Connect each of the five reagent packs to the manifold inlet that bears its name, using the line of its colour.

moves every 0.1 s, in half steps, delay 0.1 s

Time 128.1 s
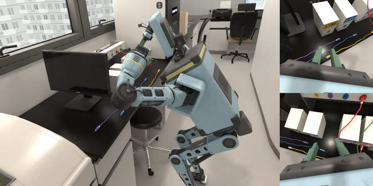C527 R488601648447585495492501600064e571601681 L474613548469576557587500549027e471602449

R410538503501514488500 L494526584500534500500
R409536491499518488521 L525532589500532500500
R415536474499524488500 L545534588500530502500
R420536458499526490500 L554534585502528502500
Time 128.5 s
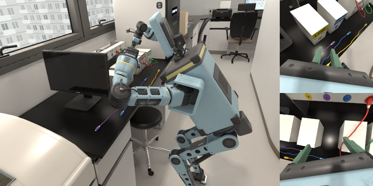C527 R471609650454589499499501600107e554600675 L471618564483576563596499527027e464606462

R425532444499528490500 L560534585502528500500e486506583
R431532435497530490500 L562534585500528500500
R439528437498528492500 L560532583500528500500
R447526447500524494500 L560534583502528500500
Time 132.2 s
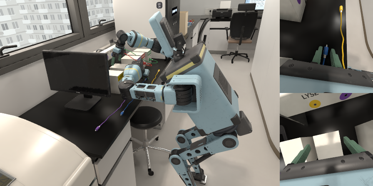C527 R443622630470595512536500593109e526597651 L501658630528575560590500457027e470629523

L500512498
L500500500
hold
hold
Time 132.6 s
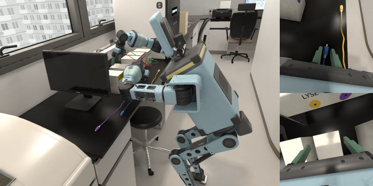C527 R443622630470595512536500593109e526597651 L501659630528575560590500457027e470630522

hold
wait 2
L500500500500500500473
hold
hold
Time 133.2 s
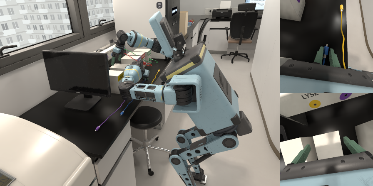C527 R443622630470595512536500593109e526597651 L501659630528575560590500457014e470630523

hold
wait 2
R502510500 L500488500
R504520500 L498474500500498500500
R504530502498498500500 L494468500500488498500
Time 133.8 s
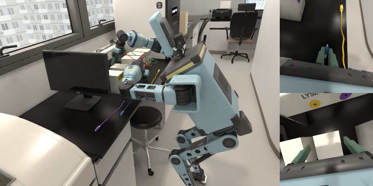C527 R443623630470595512536500593109e526597651 L501658630528575560590500457013e470629523

R502538502 L488470499500476496500
R500542500 L482480499500468494500
R500542498 L480496499500466494500
R500542500 L482506499500466494500e496488492
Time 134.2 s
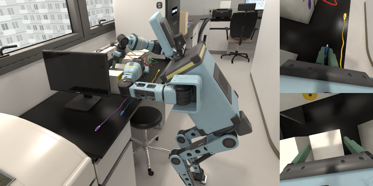C527 R443631630469595511535500594109e527602654 L498652630520575563596497472013e469625521

R500540500 L482506499500464494500e495486490
R500532500 L480504495500464494500
R500524500 L480504491500466492500
R500514500 L479500483500466492500
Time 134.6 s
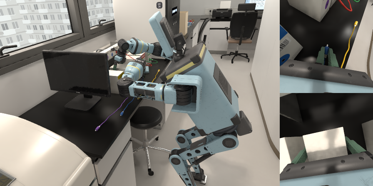C527 R444639630470595511535500594109e528606656 L494653629506574567600493499013e468623520

L481500475500464492500
L480496461502464492500
L477494449504466492500
L477492439503466490500e484496453
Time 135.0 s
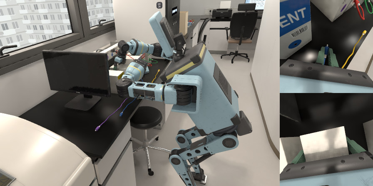C527 R444641630470595511535500594109e528608656 L490653624492574567596487525013e466623516

L479490435503466490500e483494447
L481488441505466490500e488496457
L484490453506466492500
L484492465504466494500
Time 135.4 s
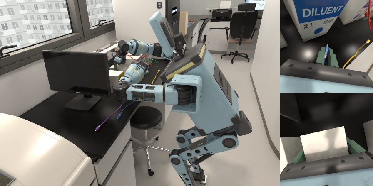C527 R444641630470595511535500594109e528608656 L485651610480572566585479548013e463622505

L485492475504466494500
L485492485504464496500
L487494489504464496500
L490494493506464498500
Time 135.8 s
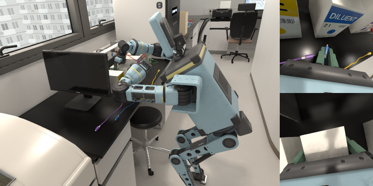C527 R444641630470595511535500594109e528608656 L481649604466571561568473568013e462622504

L490494493506464498500e505492522
L490494491504466496500e507490524
L490492491504466496500e507492524
L492496492504472498500
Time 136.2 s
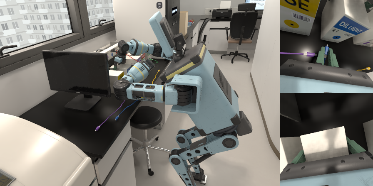C527 R444641630470595511535500594109e528608656 L479647602453570553547469583013e464621509

L494498496502482498500
L496498498502490498500
hold
hold
